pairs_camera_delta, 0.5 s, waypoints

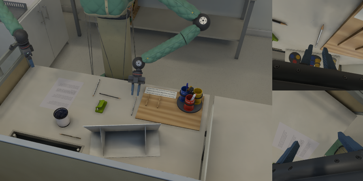R -733 -207 2019, 3 69 72, -48 -62 62, 110. L -7 22 1984, -12 99 9, 98 13 -16, 28. Base. Camera 1519, -3 -69 -72

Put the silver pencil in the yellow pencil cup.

R: position x=+0 y=+1 z=+0 | L: position x=+4 y=+35 z=+36 rotation rx=+0.1 ry=-0.3 rz=-0.4 | base forward=+0 left=+0 turn_left=+0.0
